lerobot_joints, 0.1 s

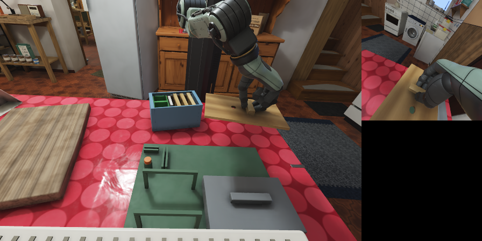R joints -70 41 58 37 -93 -64, 172 636 279, -9 -12 -99, -78 63 -1, 14, tips 20 39 148, 31 72 150, 8 72 149, -14 51 67. Torso joints 805. Base. Camera 600 904 539, -43 -67 -60, -86 50 5
{"j1.pos": -69.9, "j2.pos": 41.1, "j3.pos": 58.4, "j4.pos": 37.1, "j5.pos": -92.8, "j6.pos": -64.0, "grip.pos": 12, "thumb_x.pos": 19.7, "thumb_y.pos": 39.2, "thumb_z.pos": 148.3, "index_x.pos": 31.1, "index_y.pos": 72.1, "index_z.pos": 149.7, "middle_x.pos": 8.2, "middle_y.pos": 72.3, "middle_z.pos": 149.3, "ring_x.pos": -13.9, "ring_y.pos": 51.4, "ring_z.pos": 67.3, "t1.pos": 804.7, "forward.pos": 0.0, "left.pos": 0.0, "turn_left.pos": 0.0}

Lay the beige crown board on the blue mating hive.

{"j1.pos": -69.2, "j2.pos": 34.3, "j3.pos": 70.4, "j4.pos": 35.0, "j5.pos": -91.9, "j6.pos": -55.4, "grip.pos": 0, "thumb_x.pos": 22.7, "thumb_y.pos": 66.7, "thumb_z.pos": 137.1, "index_x.pos": 28.6, "index_y.pos": 57.6, "index_z.pos": 144.6, "middle_x.pos": 7.2, "middle_y.pos": 58.6, "middle_z.pos": 143.2, "ring_x.pos": -13.8, "ring_y.pos": 50.6, "ring_z.pos": 67.8, "t1.pos": 804.8, "forward.pos": 0.0, "left.pos": 0.0, "turn_left.pos": 0.0}
